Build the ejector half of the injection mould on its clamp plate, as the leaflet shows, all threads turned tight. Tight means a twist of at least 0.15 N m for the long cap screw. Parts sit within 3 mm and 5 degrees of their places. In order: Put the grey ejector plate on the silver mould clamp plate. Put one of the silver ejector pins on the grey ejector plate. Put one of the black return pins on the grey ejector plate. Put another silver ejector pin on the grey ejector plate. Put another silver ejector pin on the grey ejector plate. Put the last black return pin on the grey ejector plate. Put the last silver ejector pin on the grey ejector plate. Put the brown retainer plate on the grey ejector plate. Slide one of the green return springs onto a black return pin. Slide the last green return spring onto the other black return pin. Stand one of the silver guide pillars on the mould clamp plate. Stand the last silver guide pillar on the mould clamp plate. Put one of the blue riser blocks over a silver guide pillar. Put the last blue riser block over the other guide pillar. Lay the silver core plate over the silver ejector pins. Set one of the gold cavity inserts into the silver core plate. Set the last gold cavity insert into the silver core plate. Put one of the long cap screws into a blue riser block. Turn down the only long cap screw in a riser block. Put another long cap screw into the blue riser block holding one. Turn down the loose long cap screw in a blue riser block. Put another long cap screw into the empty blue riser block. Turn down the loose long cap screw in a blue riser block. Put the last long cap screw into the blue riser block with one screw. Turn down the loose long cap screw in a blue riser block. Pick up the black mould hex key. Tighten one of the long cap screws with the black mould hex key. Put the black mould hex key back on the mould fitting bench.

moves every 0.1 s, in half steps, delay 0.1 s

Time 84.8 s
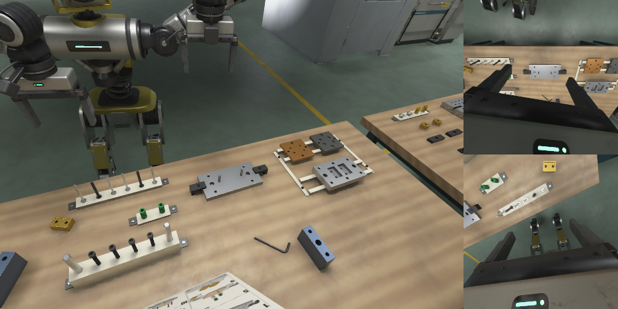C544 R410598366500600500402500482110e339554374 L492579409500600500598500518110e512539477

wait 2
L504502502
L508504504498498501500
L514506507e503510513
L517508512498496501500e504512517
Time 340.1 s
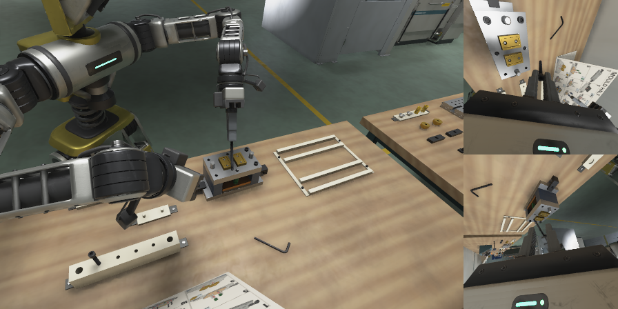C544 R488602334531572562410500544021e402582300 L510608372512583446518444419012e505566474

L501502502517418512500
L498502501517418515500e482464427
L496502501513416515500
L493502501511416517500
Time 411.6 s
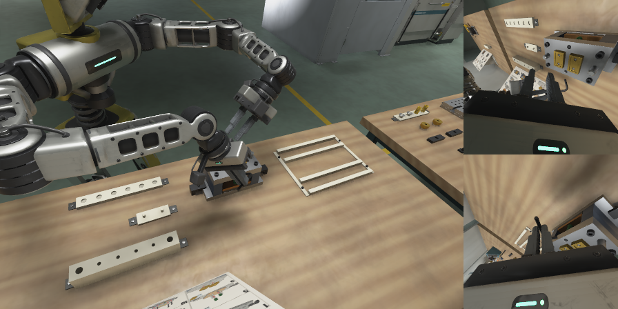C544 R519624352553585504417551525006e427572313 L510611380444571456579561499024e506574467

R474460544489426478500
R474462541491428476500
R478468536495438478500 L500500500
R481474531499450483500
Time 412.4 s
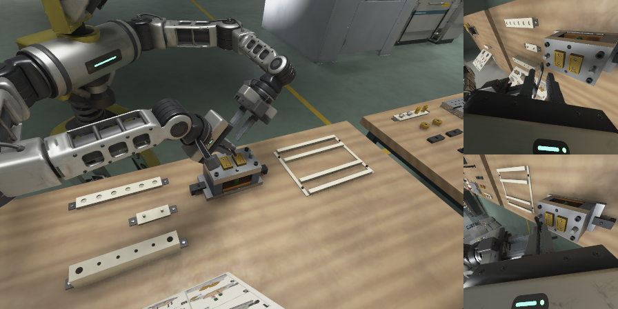C544 R510611366555571543444570456006e417575306 L510611380444571456579561499024e506574468

hold
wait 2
L495506497
L491512492499500498500
L487518490
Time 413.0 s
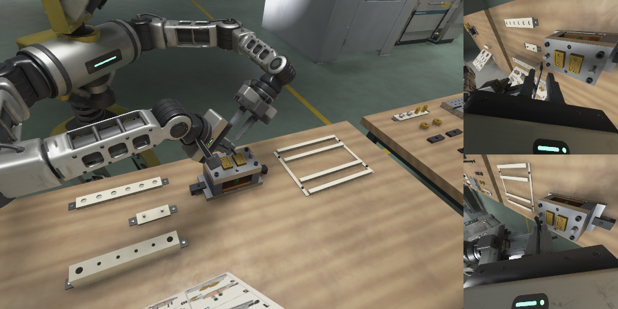C544 R510611366556571544445571456006e417575306 L510612380445571456579561499024e506574468

L486520489
L486520489
L486518489
L487516490
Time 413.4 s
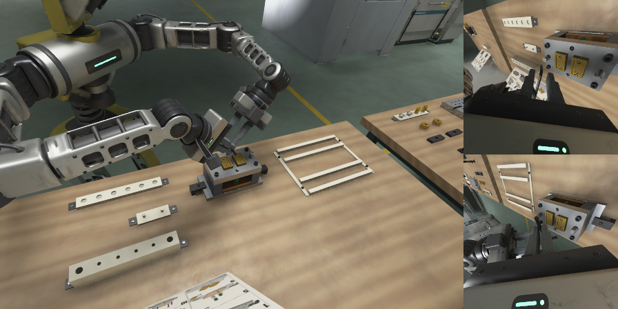C544 R510611366556571543445571456006e417575306 L506616377445571456579561499024e506576467

L491512492
hold
hold
L500500500500500500476
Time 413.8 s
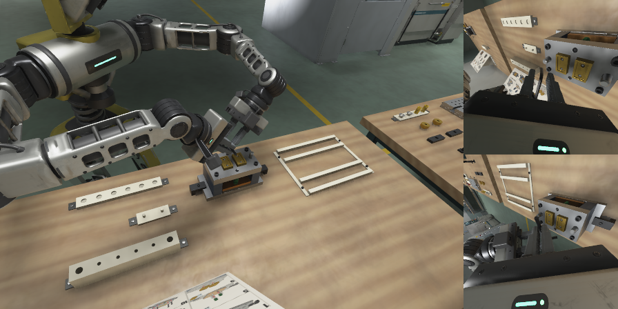C544 R510611366556571544445571456006e417575306 L505618376445571456579561498024e506577466

hold
hold
hold
hold
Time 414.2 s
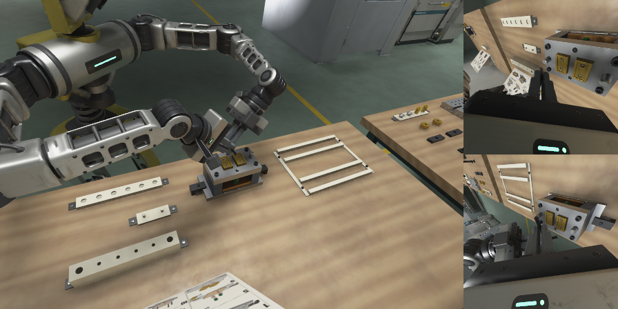C544 R510611366556571544445571456006e417575306 L505618376445571456579561498005e506577466

hold
R500500500500500500522
hold
hold
hold
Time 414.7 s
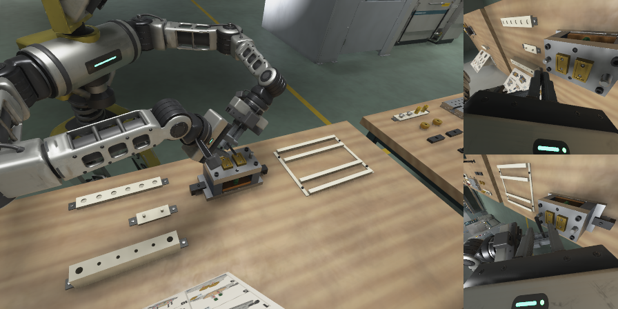C544 R510611366556571544445571456028e417575306 L505618376445571456579561498005e506577466

R496494495
R487484490
R478474482
R474468477
R471470464 L506500501503496497500
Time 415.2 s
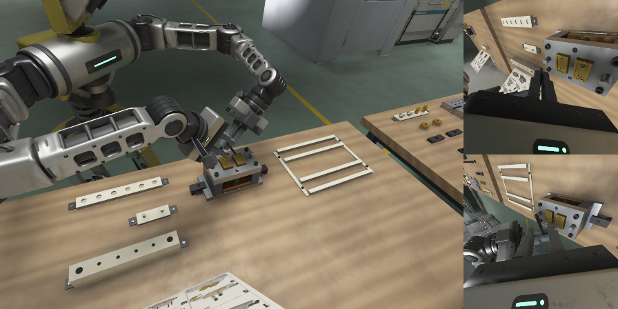C544 R507607364556571543445571456028e412574304 L505618376445571456579561498005e506577466

R465478448 L517500499508488491500
R459488430 L530502496517478483500e498464494
R454492416 L543504496526468478500e494450489
R451496406 L557504497537458472500
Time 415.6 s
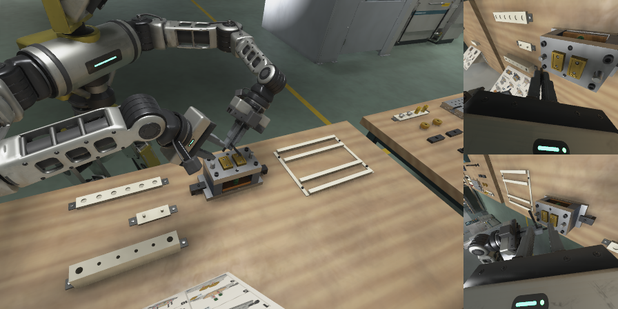C544 R499602352556571543445571456028e400575300 L509619375456579457583554513005e505571465

R453498404 L568506498546452468500
R456500412 L570504500549452468500
R465500425 L565502504550456472500
R473498445 L555502504545464479500
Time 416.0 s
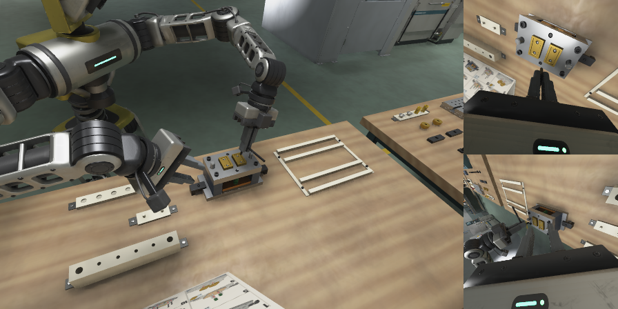C544 R489602332556571544445571456028e387577298 L523620375487596476581524554005e501560452

R481498461 L542502504536472484500
R489500478e487494500 L528508503524482491500
R495500491 L515516503515490496500
L506518501
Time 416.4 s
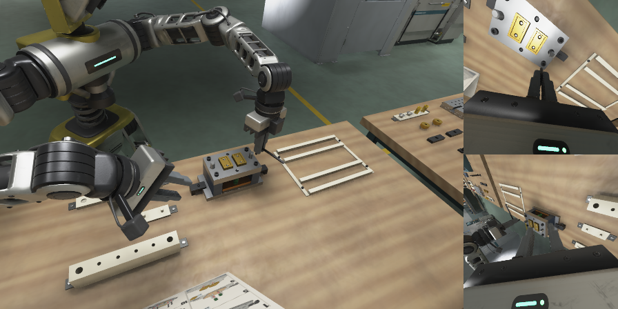C544 R485602325556571544445571456028e384577297 L531621376499600498570502571005e496562439

hold
hold
L500500500
hold
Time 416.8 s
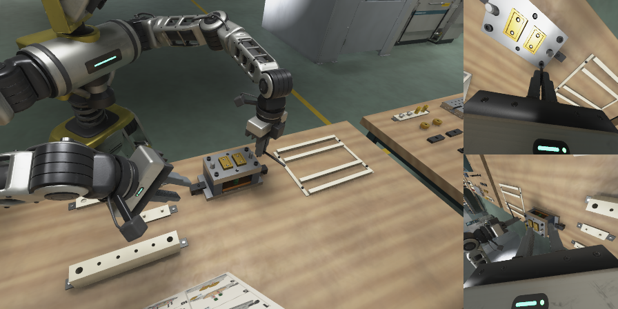C544 R485602325556571544445571456028e384577297 L532622376500600500570500572005e496562439

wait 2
L500510500e497498497
L500522500
L500526500502500499500
L503526500
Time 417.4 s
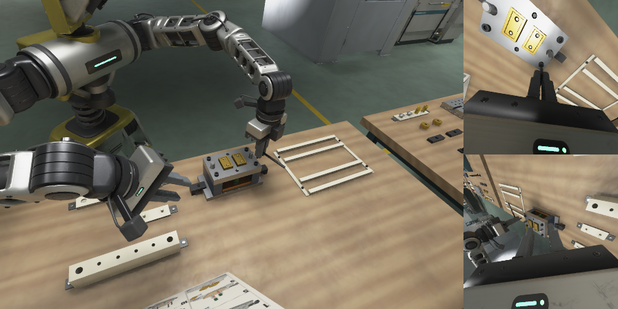C544 R485602325555571544445570456028e384577297 L532625376500600500570500572005e496563438

L502522499
L500514500500502500500
L500506500500514500500
L500504500500528500500
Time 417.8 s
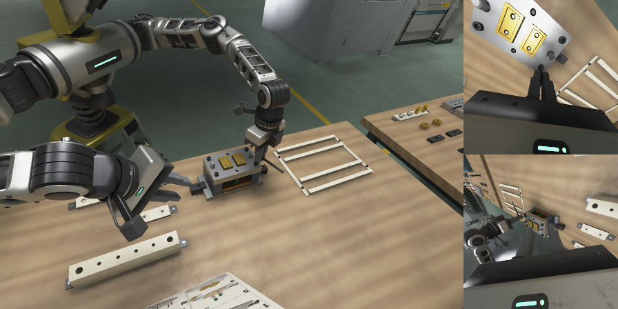C544 R485602325555571544445571456028e384577298 L532629376500600501570499571005e496565438

L499504498500534500500
L497504500500536500500
L497504500500536500500
L497504500500536500500
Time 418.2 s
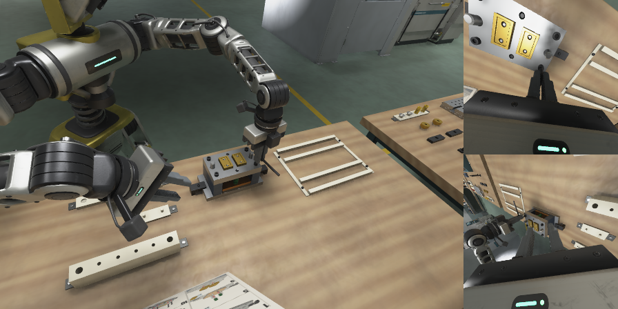C544 R485602325556571544445571456028e384577298 L532629376501600500584499554005e497566438

L499504498501536502500
L499504498501534502500e497500497
L500504500500522500500
L500504500
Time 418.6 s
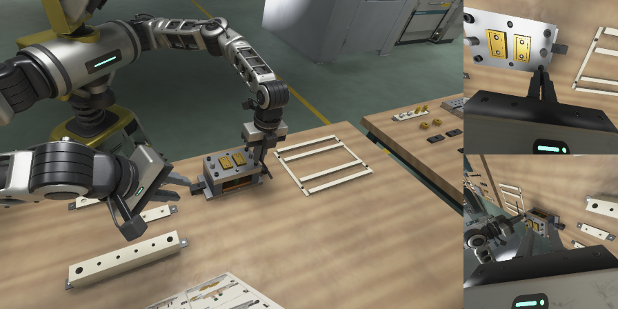C544 R485601325556571544445571456028e384577297 L531629375500600501596499529005e497566438

hold
hold
L500504500500514500500
L498504501500528500500
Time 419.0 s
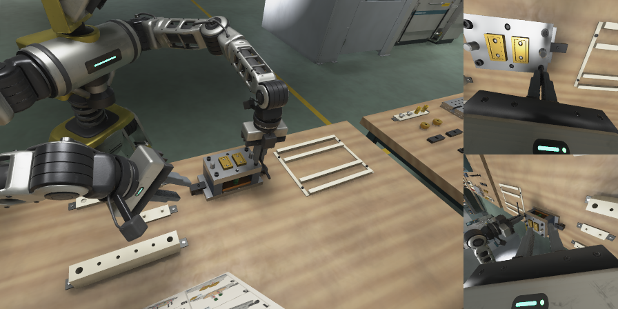C544 R485602325556571544445571456028e384577297 L531629375501600500597499524005e497566438

L500504500500536500500
L499504498500536500500
L499504498500536500500
L500504500500536500500
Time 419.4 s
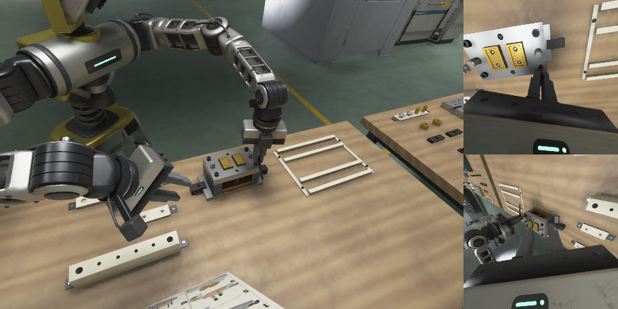C544 R485602325556571544445571456028e384577297 L531629375501600500600499498005e497566439

L498504501501536502500
L498504501501534502500e498500501
L498504501500522500500
hold
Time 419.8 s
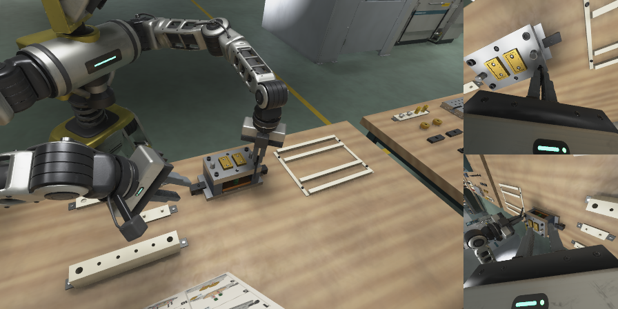C544 R485602325556571544445571456028e384577297 L531629375501600500597499477005e497566439

hold
L499504498501516502500
L497504500501530502500
L497504500500536500500
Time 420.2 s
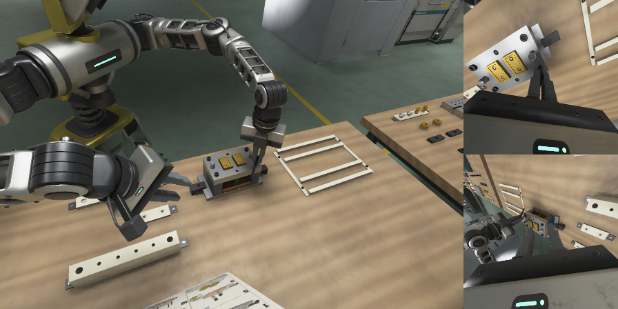C544 R485602325556571544445571456028e384577297 L530629375500600501594500466005e497567439

L498504501498536501500
L498504501498536501500
L497504503500536500500
L498504501500536500500e500496503
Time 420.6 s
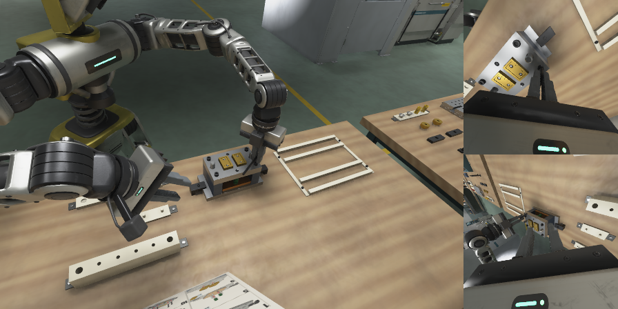C544 R485601325556571544445571456028e384577297 L530629376500600500584499445005e498567440

L498504501500532500500
L500504500500520500500
hold
L500504500501502502500
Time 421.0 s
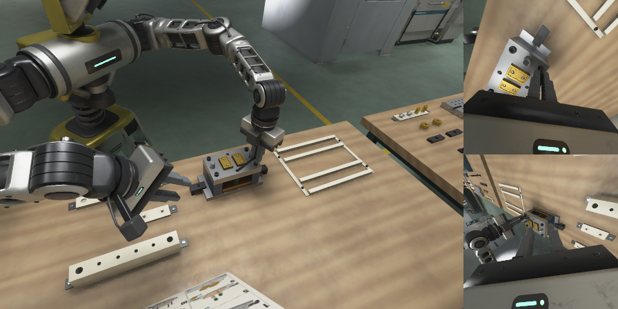C544 R485602325556571544445571456028e384577297 L530629376501600500572499431005e498567440

hold
hold
L498504501500514500500
L498504501500530500500
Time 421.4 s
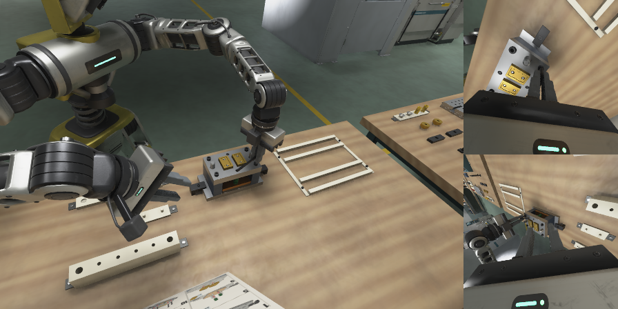C544 R485601325556571544445571456028e384577297 L530629376501600500569500428005e498567440

L498504501500536500500
L498504501500536500500
L498504501500536500500
L498504501500536503500
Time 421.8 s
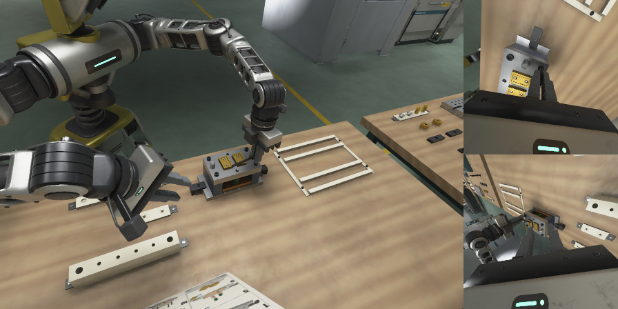C544 R485601325556571544445571456028e384577297 L530629376501600500551499414005e498567441

L498504501500536503500
L498504501500534500500e501498502
L500504503500522500500
hold
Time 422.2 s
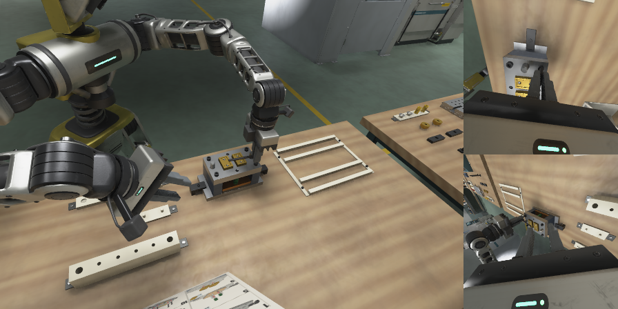C544 R485601325556571544445571456028e384577297 L529629376501600500529500404005e499568442

hold
L500504500500514500500
L498504501500528500500
L500504500500536500500
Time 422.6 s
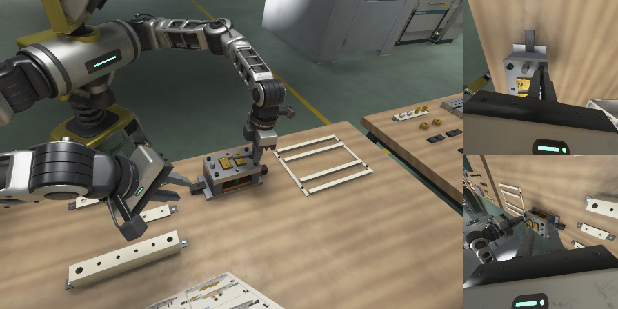C544 R485602325556571544445571456028e384577297 L529629376501600500521499402005e499567442

L501504502500536500500
L503504503500536500500
L503504503501536502500
L501504504501536502500
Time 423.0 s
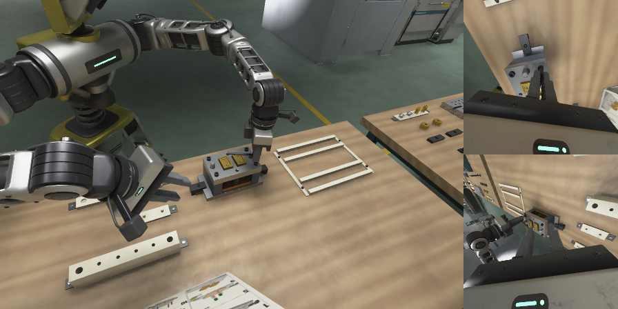C544 R485602325556571544445571456028e384577297 L529629377500600499495499400005e499568443

L500504503500534500500e502496499
L498504501500520500500
hold
hold
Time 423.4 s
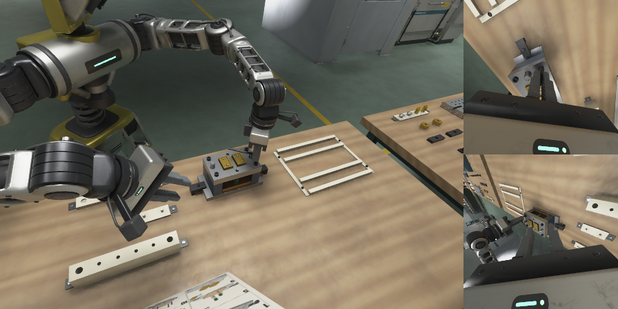C544 R485601325556571544445571456028e384577297 L530629377500600499476500403005e499568443

L500504500500516500500
L500504500500530500500
L501504502501536502500
L500504503501536502500
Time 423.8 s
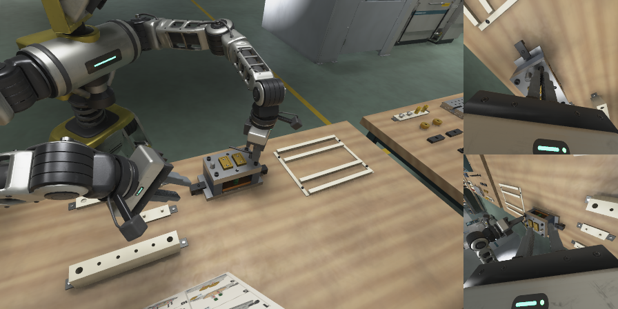C544 R485601325556571544445571456028e384577297 L530629377501600499463500407005e500568443

L498504504500536500500
L497504503500536500500
L498504501501536502500
L501504502501534502500
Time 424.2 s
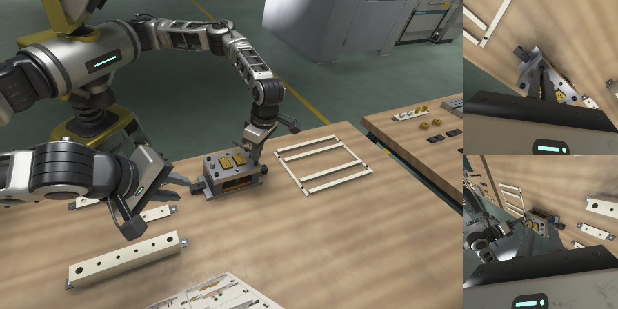C544 R485601325556571544445571456028e384577297 L529629378501600499440500420005e500569444

L503504500500520500500
L503504500500508500500
hold
L500504500
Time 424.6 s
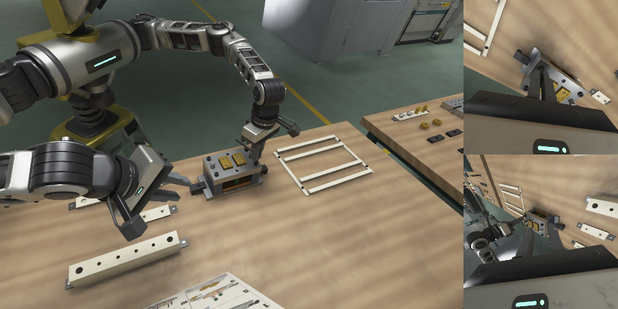C544 R485601325556571544445571456028e384577297 L530629378500600500430500428005e500570444

L500504500500498500500
L500504500500492500500
L500504500500484500500e499494498
L500504500500482500500
L500504500501484502500
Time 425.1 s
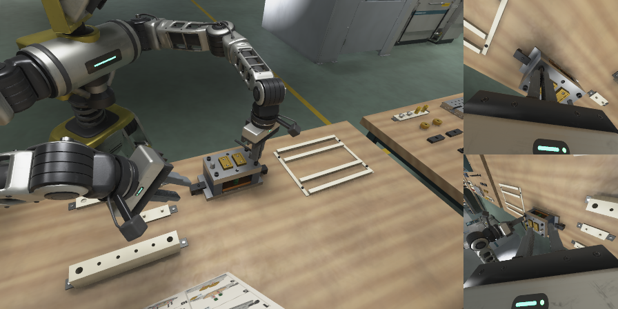C544 R485602325556571544445571456028e384577297 L530629378501600499436500424005e500569444

hold
L500502500500496500500
L500492500500494500500
L500482500500490500500
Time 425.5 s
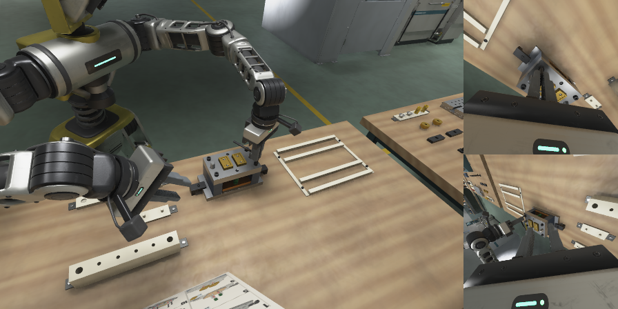C544 R485602325556571544445571456028e384577297 L530629378500600500440500420005e500569443

L502478499500478500500
L502482499500464500500
L502488499500448500500
L502492499500436500500e496488495
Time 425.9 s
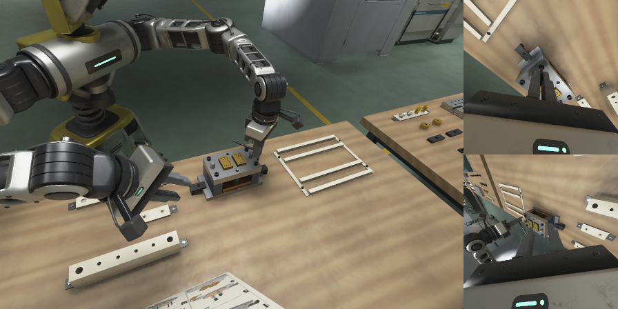C544 R485601325556571544445571456028e384577297 L530626378500600500453500412005e499567443

L502494499500428500500
L502494499500422500500
R500502500 L502494499500420500500
L503494497500420500500e495492494
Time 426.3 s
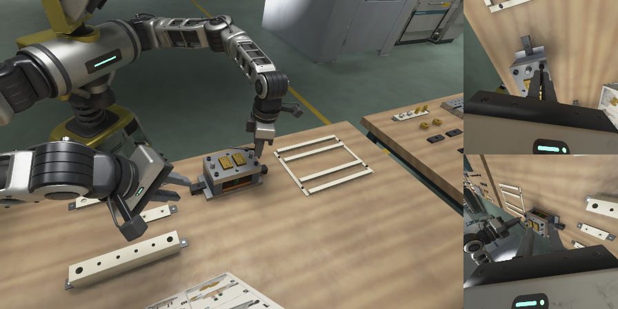C544 R485602325556571544445571456028e384577297 L530624377500600500503500400005e499566443

L503494497500420500500
L502494499500420500500
L502496499500420500500
L502496499500420500500e495492494
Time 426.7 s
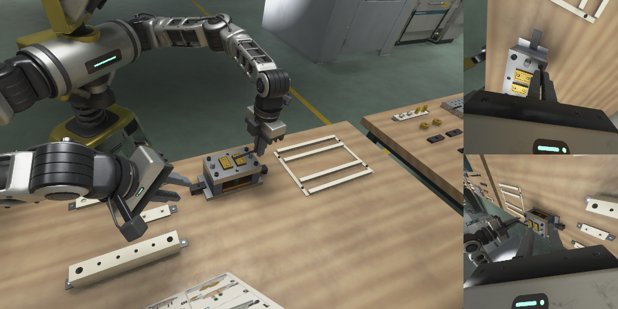C544 R485602325555571544445571456028e384577297 L531623377501600500564500423005e498564441

L502494499500420500500
L502494499500420500500
L502494499498418501500e496490493
L503496497498418501500
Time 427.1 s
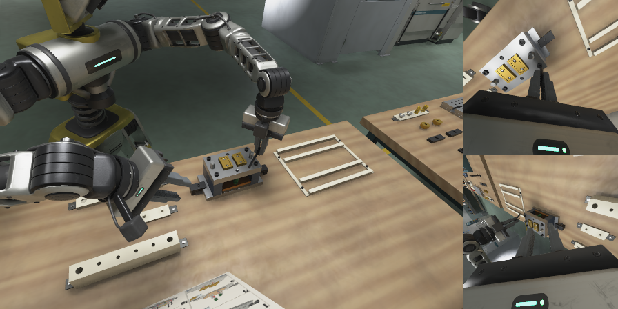C544 R485602325555571544445571456028e384577297 L531622377501600500594499465005e497563440

L503494497500420500500
L502496499500420500500
L502496499500422500500
L502496499500426500500e495494494
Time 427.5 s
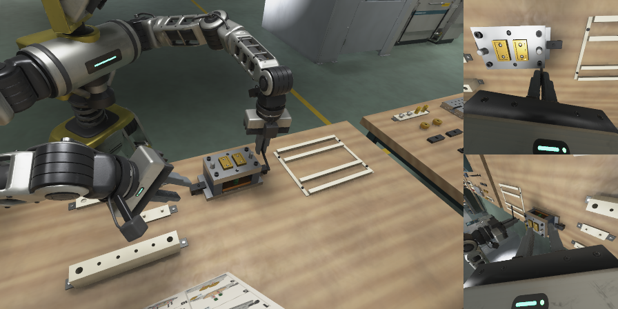C544 R485602325556571544445571456028e384577297 L532621376500600500597500524005e496562439

L502500499500438500500
L502504499500450500500
L502510499500466500500
L500514500500478500500
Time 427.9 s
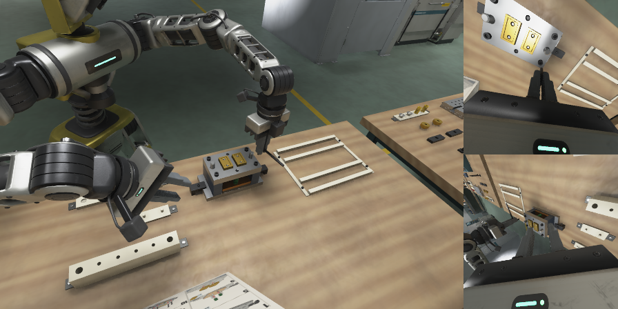C544 R485602325555571544445571456028e384577297 L532621376500600500576500565005e496561438

hold
hold
hold
hold
hold
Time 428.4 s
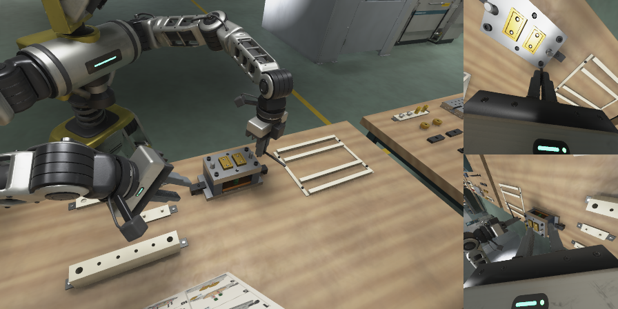C544 R485602325556571544445571456028e384577297 L532623376500600500570500572005e496562438

L500510500
L500522500500498500500
L500528500
L500526500
L500520500
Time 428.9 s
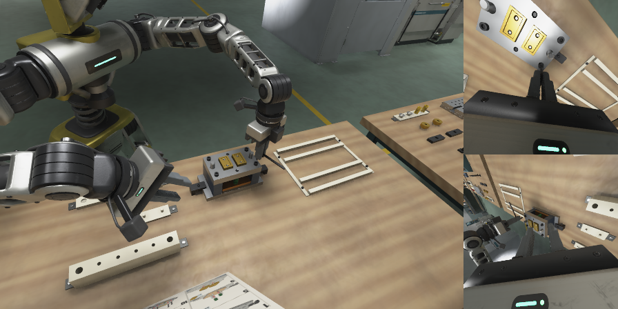C544 R485602325555571544445571456028e384577297 L532626376500600501569500573005e496564438

L500514500500504500500
L500508500500516500500e499500498
L499504498500528500500e499498498
L499504498500534500500
